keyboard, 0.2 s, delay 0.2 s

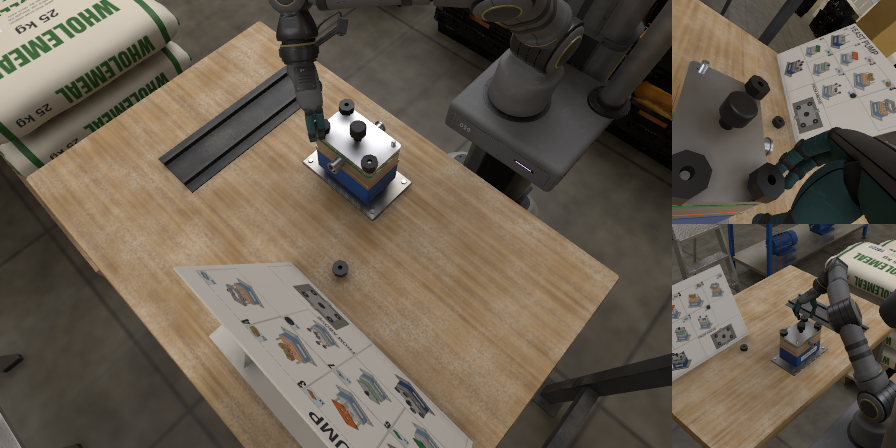R -53 620 509, 1 100 0, 11 0 -99, 34, tips 13 18 104, 21 65 106, 6 63 105. Base. Camera 1603, -2 90 44, 100 2 0

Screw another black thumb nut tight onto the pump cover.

> d3 r1 w9 x3
